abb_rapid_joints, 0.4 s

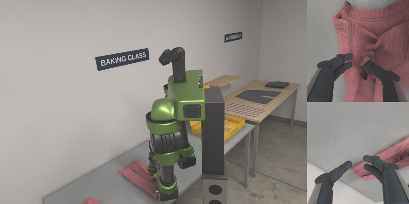R joints 58 -18 137 2 -75 -165, 282 -483 179, 21 3 -98, -37 93 -6, 27, tips 0 -23 145, 12 21 147, -12 21 147. L joints -70 11 87 -22 -103 -61, 254 -223 41, -12 -32 -94, 61 72 -32, 24, tips 0 21 145, 12 -20 147, -12 -20 147. Torso joints 684. Base. Camera -67 953 1040, 23 -92 -32, -97 -21 -10
T_ROB_R: MoveAbsJ [57.7,-17.6,137.5,1.8,-75.3,-165.0], vmax, fine, tool0;
T_ROB_R: g_MoveTo 26.5;
T_ROB_R: Set_thumb [0.0,-22.6,145.3];
T_ROB_R: Set_index [11.5,21.2,146.7];
T_ROB_R: Set_middle [-11.5,20.8,146.6];
T_ROB_L: MoveAbsJ [-69.7,10.5,87.5,-21.8,-103.1,-61.4], vmax, fine, tool0;
T_ROB_L: g_MoveTo 24.0;
T_ROB_L: Set_thumb [0.0,21.2,145.3];
T_ROB_L: Set_index [11.5,-20.0,146.9];
T_ROB_L: Set_middle [-11.5,-19.8,146.6];
Set_torso [683.6];
Set_base [0.0,0.0,0.0];

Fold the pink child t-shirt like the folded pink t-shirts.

T_ROB_R: g_MoveTo 26.3;
T_ROB_R: Set_thumb [0.0,-22.4,145.3];
T_ROB_R: Set_index [11.5,21.4,146.7];
T_ROB_R: Set_middle [-11.5,21.1,146.7];
T_ROB_L: MoveAbsJ [-72.4,12.2,85.1,-21.4,-103.4,-58.5], vmax, fine, tool0;
T_ROB_L: g_MoveTo 24.2;
T_ROB_L: Set_thumb [0.0,21.1,145.4];
T_ROB_L: Set_index [11.5,-19.7,146.9];
T_ROB_L: Set_middle [-11.5,-19.6,146.7];
